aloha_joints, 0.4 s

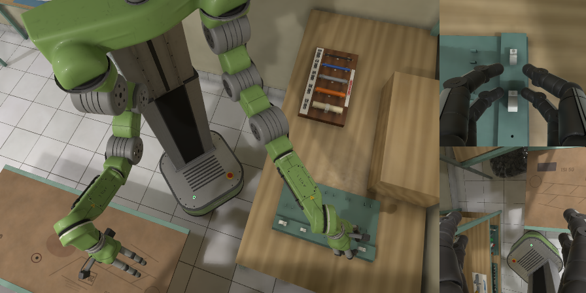R joints 40 -30 79 74 138 139 -129, 420 -422 137, 30 -2 -95, -72 -66 -21, 126, tips 18 -74 147, 18 74 147, -18 74 147, -18 -74 147. L joints -4 34 39 14 -6 -73 161, 759 244 52, 44 36 -82, 63 -78 0, 23, tips 18 19 147, 18 -20 147, -18 -19 147, -18 20 147. Torso joints 734. Base. Camera 654 -120 1094, -38 16 -91, 52 85 -7
[-0.077, 0.593, 0.676, 0.238, -0.107, -1.281, 2.817, 0.18, 0.018, 0.019, 0.147, 0.018, -0.020, 0.147, -0.018, -0.019, 0.147, -0.018, 0.020, 0.147, 0.694, -0.529, 1.380, 1.296, 2.402, 2.419, -2.250, 1.00, 0.018, -0.074, 0.147, 0.018, 0.074, 0.147, -0.018, 0.074, 0.147, -0.018, -0.074, 0.147, 0.734, 0.000, 0.000, 0.000]

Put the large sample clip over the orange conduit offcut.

[-0.076, 0.584, 0.639, 0.317, -0.087, -1.316, 2.812, 0.18, 0.018, 0.019, 0.147, 0.018, -0.019, 0.147, -0.018, -0.019, 0.147, -0.018, 0.019, 0.147, 0.694, -0.539, 1.405, 1.279, 2.404, 2.416, -2.248, 1.00, 0.018, -0.074, 0.147, 0.018, 0.074, 0.147, -0.018, 0.074, 0.147, -0.018, -0.074, 0.147, 0.732, 0.000, 0.000, 0.000]
